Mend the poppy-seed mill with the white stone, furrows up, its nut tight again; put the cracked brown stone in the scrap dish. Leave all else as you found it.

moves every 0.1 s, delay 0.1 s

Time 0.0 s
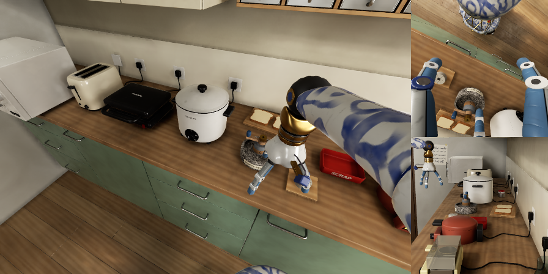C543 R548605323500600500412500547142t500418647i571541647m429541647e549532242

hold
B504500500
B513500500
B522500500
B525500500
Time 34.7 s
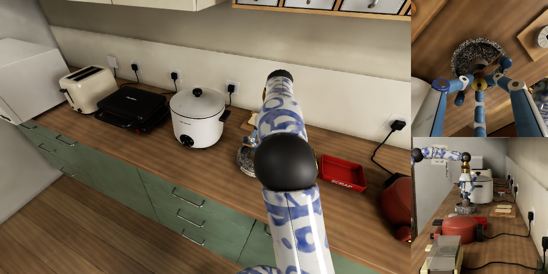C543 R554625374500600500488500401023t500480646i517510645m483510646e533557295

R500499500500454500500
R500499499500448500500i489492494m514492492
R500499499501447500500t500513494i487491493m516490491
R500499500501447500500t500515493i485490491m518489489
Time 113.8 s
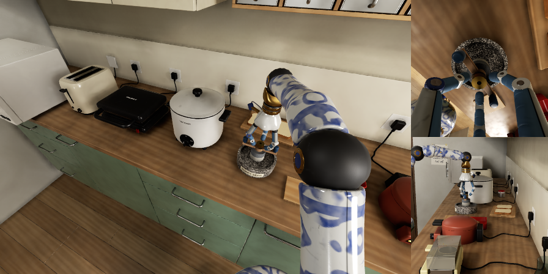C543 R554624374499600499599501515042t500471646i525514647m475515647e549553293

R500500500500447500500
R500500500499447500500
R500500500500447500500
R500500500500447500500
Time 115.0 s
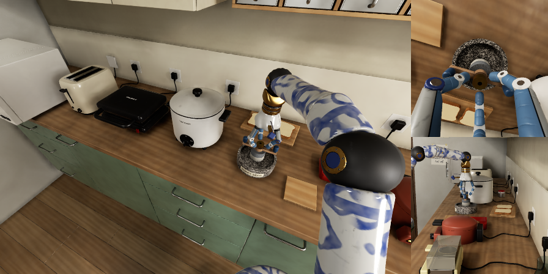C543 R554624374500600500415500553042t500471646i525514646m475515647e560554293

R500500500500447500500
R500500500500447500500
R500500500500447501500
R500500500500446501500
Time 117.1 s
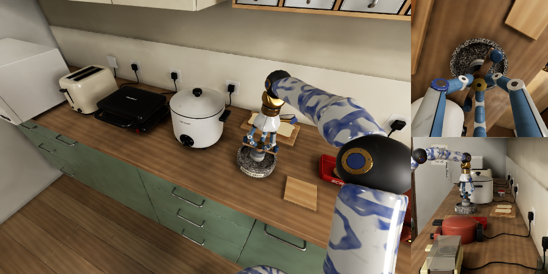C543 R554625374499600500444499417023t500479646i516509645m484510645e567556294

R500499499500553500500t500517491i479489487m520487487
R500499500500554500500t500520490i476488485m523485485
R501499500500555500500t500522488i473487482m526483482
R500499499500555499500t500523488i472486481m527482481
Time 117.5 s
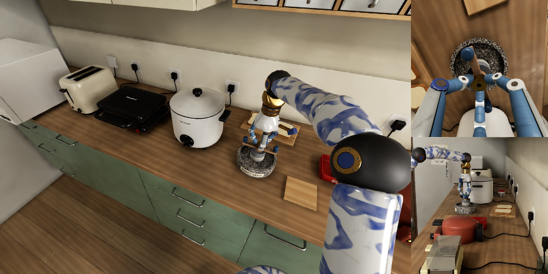C543 R554625374499600500402499480023t500480645i516509645m484510645e564555293

R500499499500554499500t500522488m527482480
R500499499500554500500
R501499499500554500500
R501499499500554500500
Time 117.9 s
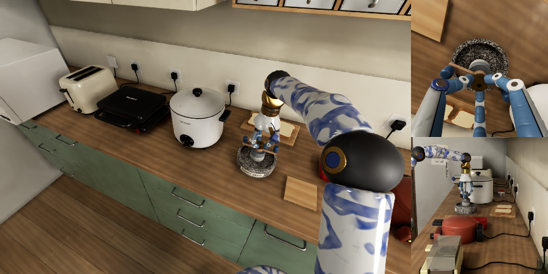C543 R554625374500600500420500559022t500480645i516509645m484510645e559554293

R500499499500554500500
R500499499500553500500
R501499499500544500500
R501499499500533500500
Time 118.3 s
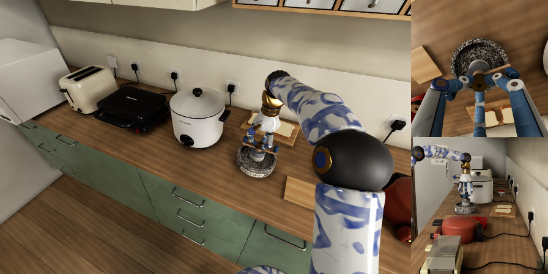C543 R554625374500600500488500599022t500480645i516509645m484511645e555553293

R500499499500528500500
R500499499500527500500
R500499499500527500500
R500499499500527500500
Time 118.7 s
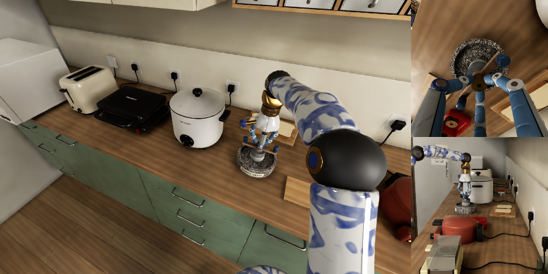C543 R554625374500600500535500594022t500480645i516508645m484511645e553553293

R500499499500527500500i471488481m526480480
R500499499499527500500
R500499499499527500500
R500499498500527500500
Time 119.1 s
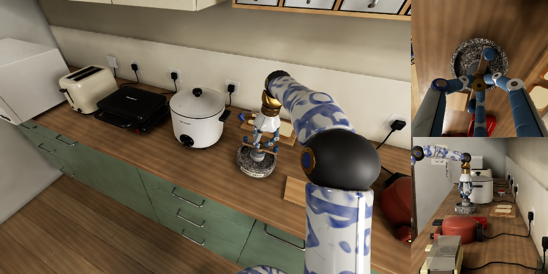C543 R554625375500600500570500572022t500481645i516508645m485512645e551553293

R500499498500527500500
R500499499500527500500
R500499499500527500500i470490480m525478480
R500499498500527500500
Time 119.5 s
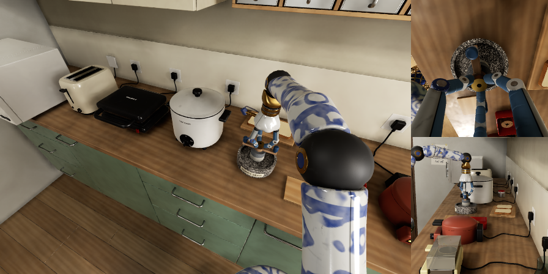C543 R554625375500600500593500537022t500481645i517507645m485512645e549553293

R500499498500528500500
R500499498500528500500i469492481m524476480
R500499499500527500500i468493480m523476480
R500499499500526500500i467495480m522475480
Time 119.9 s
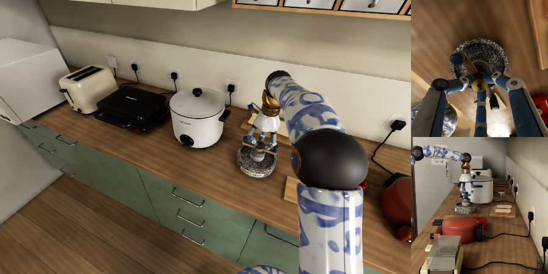C543 R554626374500600500600500496021t500481645i518505645m486513645e547553293

R499499499500520500500
R499499498500513500500t501520489i467497480m521473479
R500499498500510500500
R500499498499510500500t501520489i466498480m520471479
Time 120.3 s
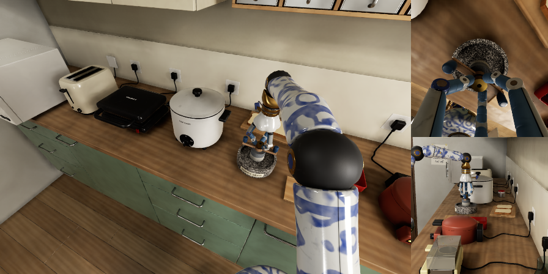C543 R554626375500600500594500467021t500481645i518505645m487514645e546553293

R500499498499510500500
R499499498500509500500t501520489i465500480m520470479
R500499499500499500500
Rt501520489i465501480m519469479
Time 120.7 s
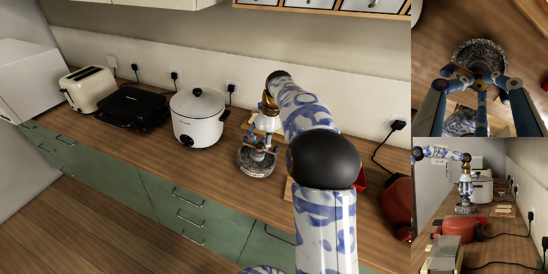C543 R554626375500600500589500455021t500481645i518505645m487514645e545554293

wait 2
Rt501520489i465502480m519469478
Rt501517491i469497482m521474480
Rt500507497i486498495m510491495
Rt500499500i501500500m501500500
R500499499501500500500t500499500i501501500m499500500
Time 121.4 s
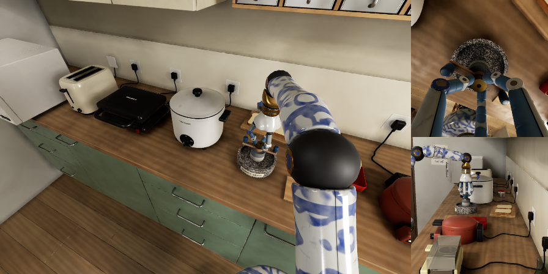C543 R554626375500600499591500459022t500481645i517505645m486513645e546554294

R500500499t500499500i500502500m498500500
R500500499500499500500t500499500i500502500m498500500
R500499500t500496500i503504500m495502500
R500491500t500487500i510510500m488504500
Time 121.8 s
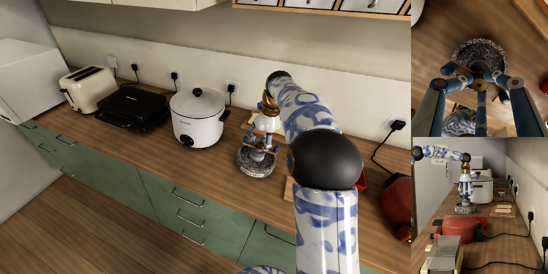C543 R554625375500600500591500459027t500478645i520505645m484515646e546553293

R500481499t500482501i515514501m484505501
R500470499t500482501i515513501m483506501
R500461497t500490501m488504501
R500458489
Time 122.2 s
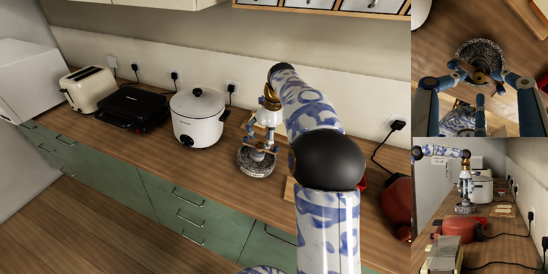C543 R554617374500600500591500459059t500461646i533518646m469519647e546553293

R499459478t500499500
R498466467t500499500
R498475459
R498483458
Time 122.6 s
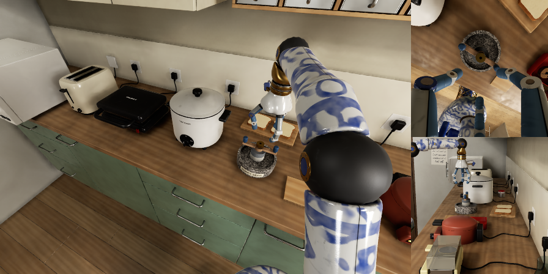C543 R553600365500600501591500459071t500457647i538522646m463522647e546546284

R499488462
R499491471
R499494480
R499497490
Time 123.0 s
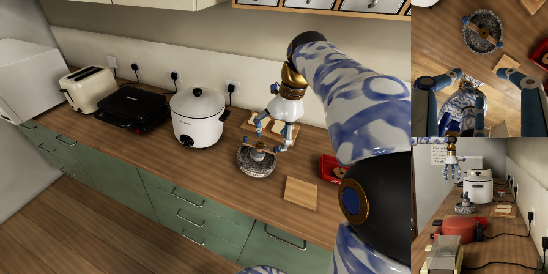C543 R553594350500600501591500459071t500456647i538522646m463522647e546537268

hold
R500500500
hold
hold
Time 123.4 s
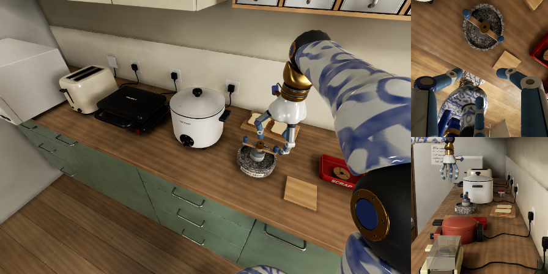C543 R553593347500600500591500459071t500456647i538522646m463522647e547536265

hold
hold
hold
hold
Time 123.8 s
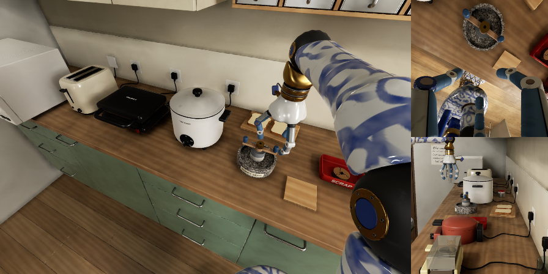C543 R553593347500600500591500459071t500456647i538522646m463522647e547536265

hold
hold
hold
hold
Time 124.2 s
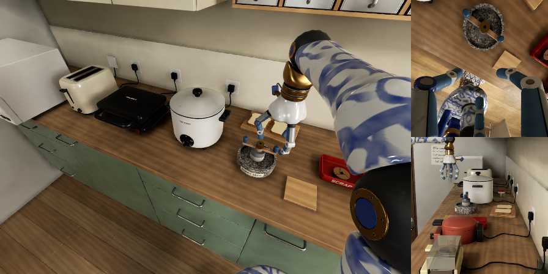C543 R553593347500600500591500459071t500456647i538522646m463522647e547536265

done
